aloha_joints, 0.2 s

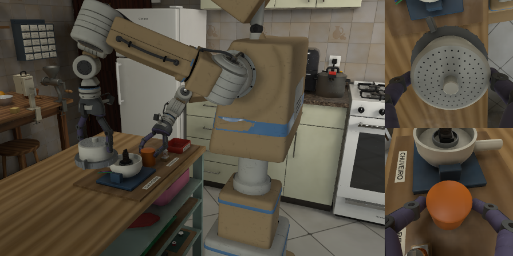R joints 47 29 -57 82 -53 0 129, 437 -47 60, 13 78 -62, 98 -17 0, 57, tips 0 -37 146, 0 37 146. L joints 119 28 -120 93 -73 24 146, 429 265 206, 0 0 -100, -99 10 0, 94, tips 0 58 146, 0 -53 147. Torso joints 522. Base. Camera -201 970 562, 38 -87 -32, -92 -40 0
[2.078, 0.488, -2.087, 1.622, -1.280, 0.411, 2.551, 0.74, 0.000, 0.058, 0.146, 0.000, -0.053, 0.147, 0.824, 0.497, -0.992, 1.426, -0.932, -0.005, 2.243, 0.45, 0.000, -0.037, 0.146, 0.000, 0.037, 0.146, 0.522, 0.000, 0.000, 0.000]

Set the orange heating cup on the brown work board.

[2.078, 0.488, -2.087, 1.623, -1.279, 0.411, 2.551, 0.62, 0.000, 0.043, 0.148, 0.000, -0.030, 0.146, 0.856, 0.516, -0.975, 1.492, -0.968, -0.019, 2.313, 0.53, 0.000, -0.042, 0.146, 0.000, 0.041, 0.146, 0.522, 0.000, 0.000, 0.000]
